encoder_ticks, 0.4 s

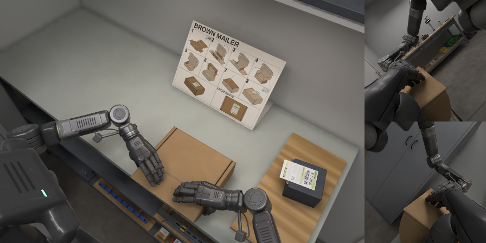R joints 40 51 -53 98 126 -68 -82, 352 -120 910, -13 48 -87, -22 84 50, 96, tips 14 -9 123, 21 106 124, 3 109 125, -13 108 121, -28 104 102. L joints 48 39 -58 90 122 -75 -82, 367 65 912, -19 -43 -88, 36 80 -47, 96, tips 15 8 123, 21 -106 124, 3 -108 125, -12 -107 122, -28 -103 103. Torso joints 331. Base. Camera 15 -280 1832, 53 31 -79, 51 -86 1
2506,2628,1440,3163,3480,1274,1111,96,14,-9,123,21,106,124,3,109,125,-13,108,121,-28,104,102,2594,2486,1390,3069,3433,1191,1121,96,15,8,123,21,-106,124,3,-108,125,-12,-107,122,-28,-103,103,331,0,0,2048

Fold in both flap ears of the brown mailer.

2521,2641,1431,3185,3450,1278,1141,96,13,-7,123,21,106,124,4,104,126,-13,107,121,-28,104,102,2607,2493,1379,3086,3407,1196,1145,96,15,12,123,21,-106,124,4,-105,126,-12,-107,122,-28,-104,102,331,0,0,2048
